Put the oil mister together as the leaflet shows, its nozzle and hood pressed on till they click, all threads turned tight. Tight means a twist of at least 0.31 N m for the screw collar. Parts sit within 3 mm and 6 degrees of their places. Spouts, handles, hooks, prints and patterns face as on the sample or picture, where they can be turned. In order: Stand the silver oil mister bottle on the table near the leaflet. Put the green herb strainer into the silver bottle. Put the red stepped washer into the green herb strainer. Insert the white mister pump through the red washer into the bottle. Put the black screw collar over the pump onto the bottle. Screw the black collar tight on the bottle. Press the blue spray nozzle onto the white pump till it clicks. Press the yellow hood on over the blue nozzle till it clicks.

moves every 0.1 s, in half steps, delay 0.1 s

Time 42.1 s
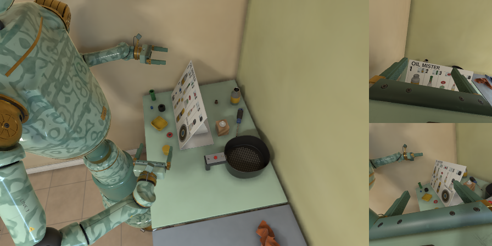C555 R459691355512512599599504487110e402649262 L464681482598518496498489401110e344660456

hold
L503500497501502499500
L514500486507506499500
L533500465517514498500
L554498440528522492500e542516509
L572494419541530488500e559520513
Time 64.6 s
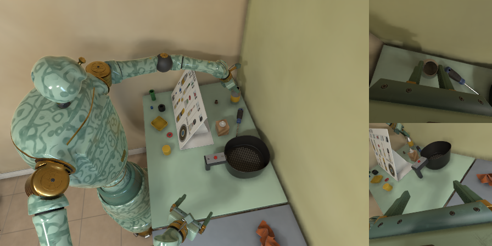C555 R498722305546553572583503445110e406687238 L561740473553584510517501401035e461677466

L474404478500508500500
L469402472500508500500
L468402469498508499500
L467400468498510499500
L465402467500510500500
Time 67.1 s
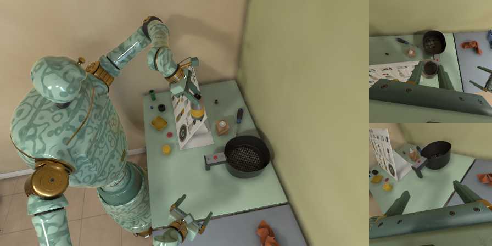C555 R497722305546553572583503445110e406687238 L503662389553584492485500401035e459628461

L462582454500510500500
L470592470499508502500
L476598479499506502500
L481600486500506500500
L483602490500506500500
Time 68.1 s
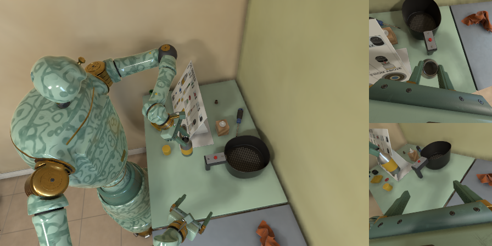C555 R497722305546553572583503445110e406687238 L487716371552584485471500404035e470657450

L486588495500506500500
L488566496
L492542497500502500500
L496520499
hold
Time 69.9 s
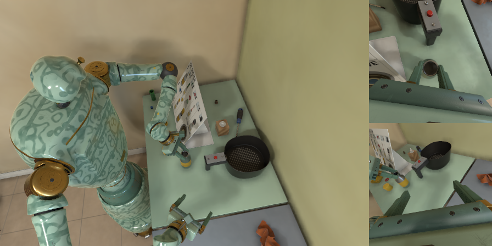C555 R497722305546553572583503445110e406687238 L484744370552584482467500406036e469676448

hold
hold
L499504502
L499500502499500502530
L500498500
L500496500500500500500
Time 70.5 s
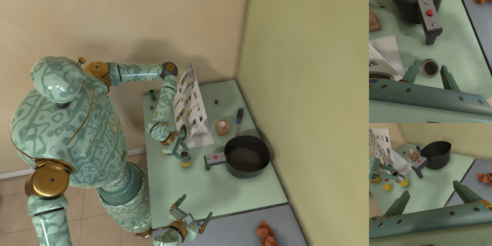C555 R498722305546553572583503445110e406687238 L484744370551584482467500406053e469676448

hold
hold
hold
L496488502
L490474503
L485458504
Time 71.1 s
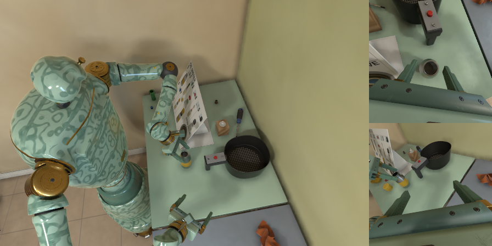C555 R497722305546553572583503445110e406687238 L484743370551584482467500406065e469676448

L482446504501496498500
L484438501499492494500
L488438496499490492500
L491452496499490494500
L495468496501492496500
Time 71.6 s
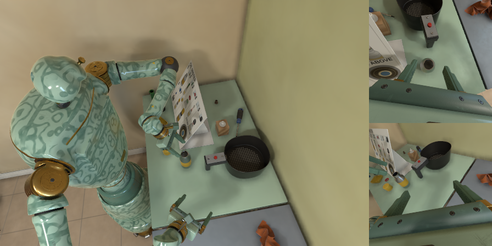C555 R497722305546553572583503445110e406687238 L480728370555582484472501404065e471667446

L497484498500496497500
hold
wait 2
L500500500
B500500501
B500499507
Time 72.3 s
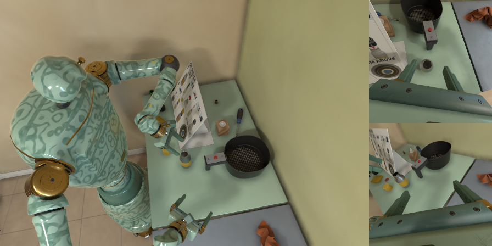C555 R497722305546553572583503445110e406687238 L480724370557581486475501403065e472664444

B500496520
B500493534
B501491547
B501489556
B501488564
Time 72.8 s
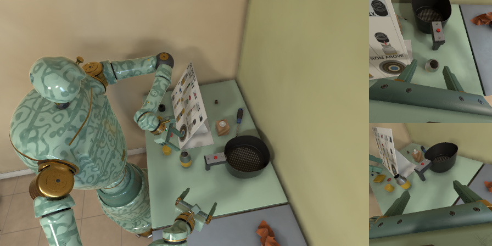C555 R503722315539552576588503453110e418687239 L479723377558581492485501401065e464664451

B501487570
B501486573
B501486571
B502487567
B502488561
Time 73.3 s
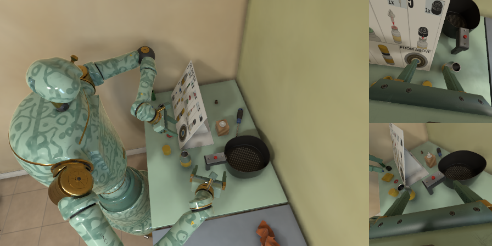C555 R513722344517553583597503478110e451687248 L473724397558581507512501401065e439664464

B501490553
B500493541
B500495528
B500497514
hold
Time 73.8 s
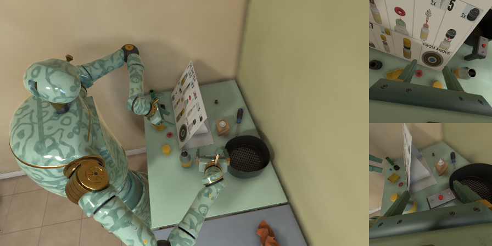C555 R515722365502553585600503496110e472687259 L466724410556581518529501404065e421664470

hold
hold
hold
hold
Le498510501
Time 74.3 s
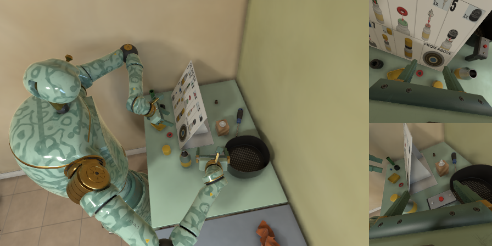C555 R515722365501553585600503497110e473687260 L466724411556581518530501405065e420664470

Le489544504
Le478578504
Le474592500
Le473592491
Le472592483
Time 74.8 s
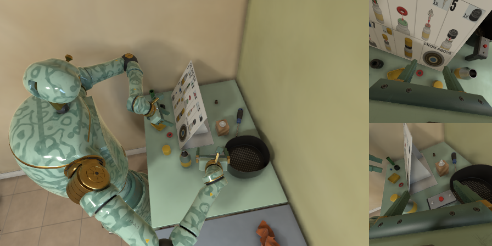C555 R515722365501553585600503497110e473687260 L466724410556581518530501405065e416678470

Le469590476
Le468590468
Le469586459
Le467586450
Le466582442
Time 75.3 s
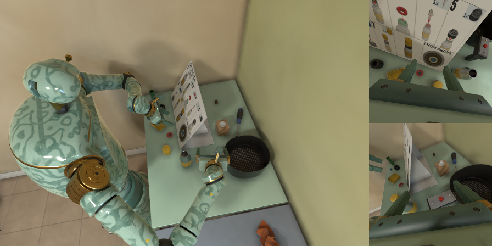C555 R515722365501553585600503497110e473687260 L466724411556581518530501405065e408703463

L500498500e465576434
Le466570425
Le466562421
Le474544435
hold
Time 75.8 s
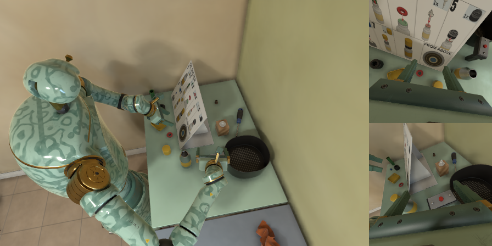C555 R515722365501553585600503497110e473687260 L466724411556581518530500405065e399723444

hold
L500500500
hold
hold
L497500508
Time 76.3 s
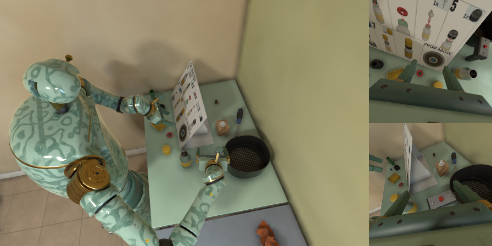C555 R515722365501553585600503497110e473687260 L466724411556581518530501405065e397725441

L494502524499498503500
L489506547498496505500e479500528
L484508569498496505497e466494546
L481510583498496507500e459488559
L479512594497494508500e454482563
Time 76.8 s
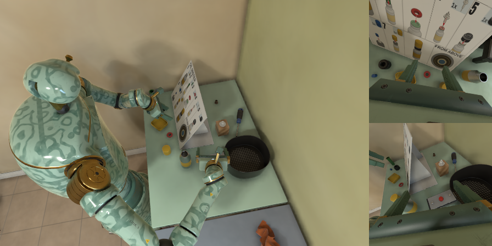C555 R515722365501553585600503497110e473687260 L464725423553583518532501405062e392724447

L478512597497494508500e449480561
L478512597498494507500e447478556
L475514594500492504500e439480548
L468518594501492502497e429484539
L463520590503490497500e416486531
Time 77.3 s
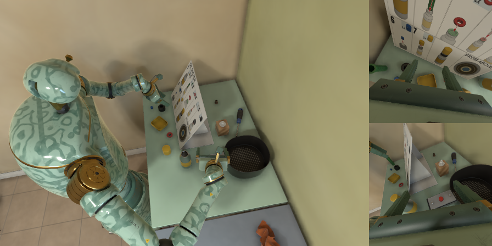C555 R515722365501553585600503497110e473687260 L457729449546586520538500408061e378719463

L457522586507488491500e404484523
L451524584509486486500e392482515
L447526579510486481500e384476507
L443528574509486479500e382470501
L439528569510488481500e389464492
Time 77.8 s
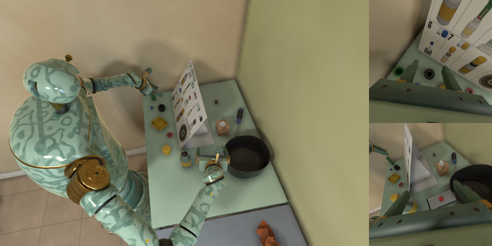C555 R515722365501553585600503497110e473687260 L444736473553579531549501413059e350713469

L435526558509490484500e397462485
L432524546506492487500e409464478
L443522531505494491500e432472475
L460516518502496495500e455482479
L478510509
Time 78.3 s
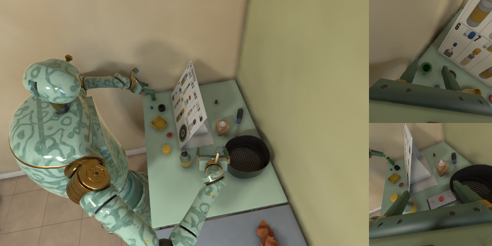C555 R515722365501552585600503497110e473687260 L428743486560570539555500416059e324704465

L493504503500498500500
hold
L499500498
hold
hold
hold
